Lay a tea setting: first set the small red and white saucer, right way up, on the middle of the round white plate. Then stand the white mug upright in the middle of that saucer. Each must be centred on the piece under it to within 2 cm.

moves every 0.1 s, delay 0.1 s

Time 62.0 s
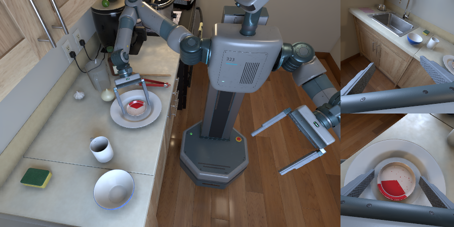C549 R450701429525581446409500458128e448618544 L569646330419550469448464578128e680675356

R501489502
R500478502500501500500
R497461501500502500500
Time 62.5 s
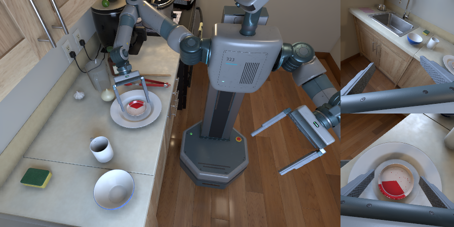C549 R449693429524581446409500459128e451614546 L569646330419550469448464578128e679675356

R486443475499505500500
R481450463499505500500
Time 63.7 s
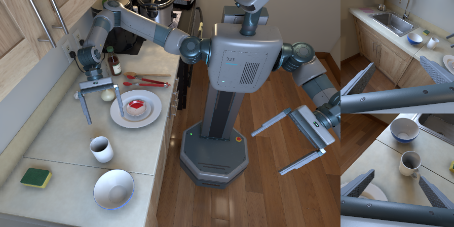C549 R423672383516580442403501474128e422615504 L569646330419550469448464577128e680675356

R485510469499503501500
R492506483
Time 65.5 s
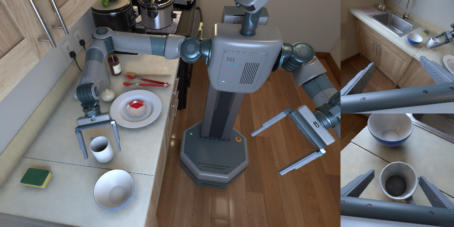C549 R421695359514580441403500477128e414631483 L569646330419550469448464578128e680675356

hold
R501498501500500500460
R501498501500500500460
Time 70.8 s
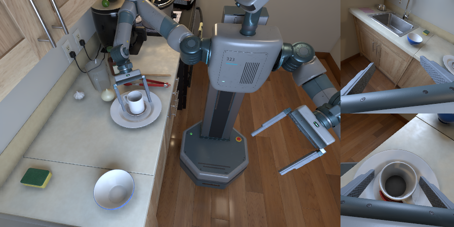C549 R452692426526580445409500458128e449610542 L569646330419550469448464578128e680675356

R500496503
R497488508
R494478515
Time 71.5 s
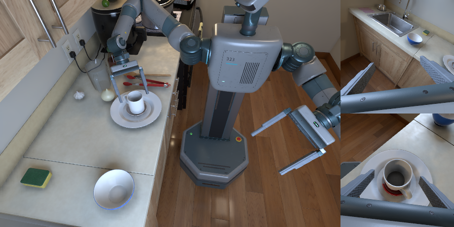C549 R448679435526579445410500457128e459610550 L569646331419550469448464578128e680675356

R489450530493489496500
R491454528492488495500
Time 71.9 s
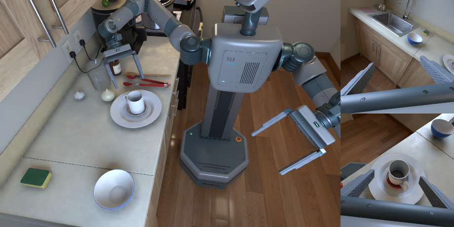C549 R444664444536573442415500447128e464617556 L569646331419550469448464578128e680675356

R498482510
hold
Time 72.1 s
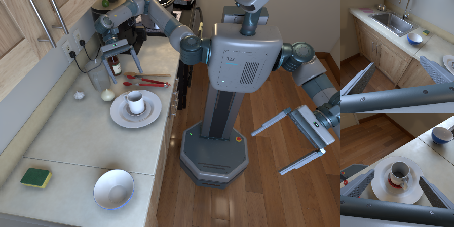C549 R444660446540571442418500443128e463619556 L569646331419550469448464578128e680675356

hold
hold
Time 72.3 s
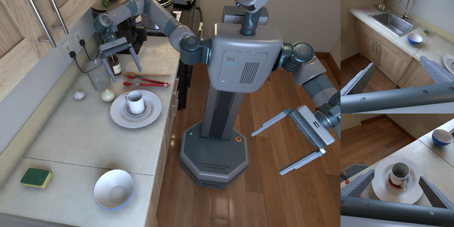C549 R444660446540571442418500443128e463619556 L569646330419550469448464578128e679675356

hold
hold
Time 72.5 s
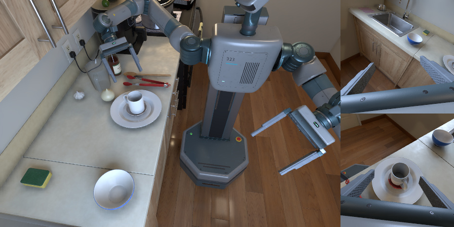C549 R444660446541571442418500443128e463619556 L569646330419550469448464578128e679675356

hold
R501500501
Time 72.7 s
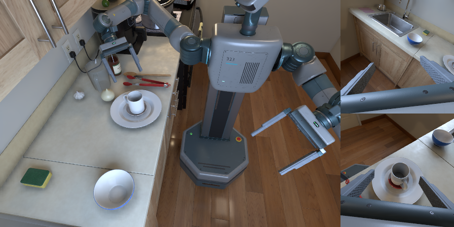C549 R444660446541571442418500443128e463619556 L569646330419550469448464578128e679675356

hold
R501500501
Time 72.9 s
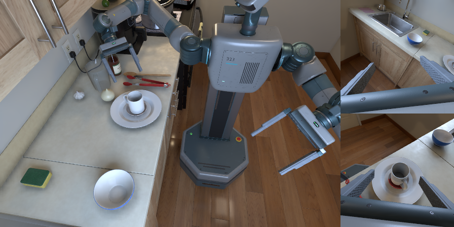C549 R444660446541571442418500443128e463619556 L569646330419550469448464578128e679675356

hold
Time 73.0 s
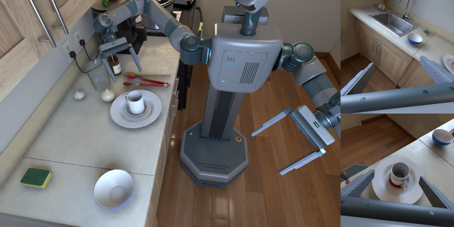C549 R444660446541571442418500443128e463619556 L569646330419550469448464578128e679675356

hold
hold
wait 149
done
